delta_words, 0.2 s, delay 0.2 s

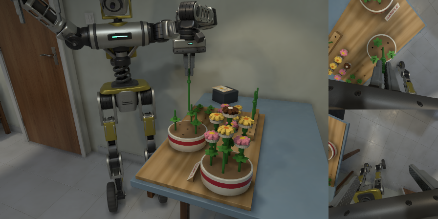R -433 20 885, 0 100 0, -98 0 -20, 110. L 82 226 857, 0 100 0, -100 0 -9, 7. Base. Camera 572, -2 40 92, 100 4 0

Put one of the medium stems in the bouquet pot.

R right 0 L left 24 down 61 near 6 tipaway 0 close 1 B500500500
